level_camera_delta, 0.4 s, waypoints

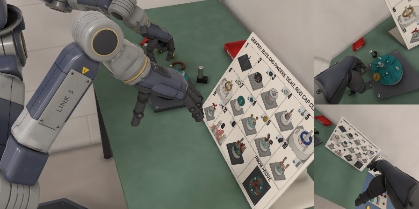R 4 538 618, 0 100 0, 96 0 28, 96, tips 15 -12 123, 21 106 124, 4 106 125, -13 107 122, -28 104 102. L -3 762 1155, 0 100 -1, -92 0 -40, 20, tips 15 -23 124, 15 -71 125, 6 -43 74, -10 -40 66, -21 -39 59. Base. Camera 865, -1 64 77, 100 2 0

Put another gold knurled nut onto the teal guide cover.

R499499501t500500500 L496522662500512499501t500501500i500500500m500499501r500500500l500500500 B500500500
